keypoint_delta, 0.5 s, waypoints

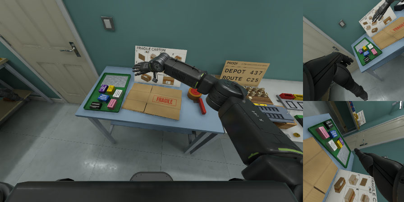R -35 434 551, 7 88 46, -94 -10 33, 24, tips 47 87 62, 22 119 84, 3 128 86, -15 121 82, -33 101 74. L -443 275 174, 0 100 0, 0 0 -100, 81, tips 13 10 103, 18 -89 104, 3 -89 105, -11 -90 102, -24 -88 86. Base. Head 0 52. Camera 1530, 0 79 61, 100 0 0

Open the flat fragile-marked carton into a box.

R656661506493523376491535394t500500500i501502497m500500500r500499501l500502498 L500500499500500501501500501 B500500500 E501500
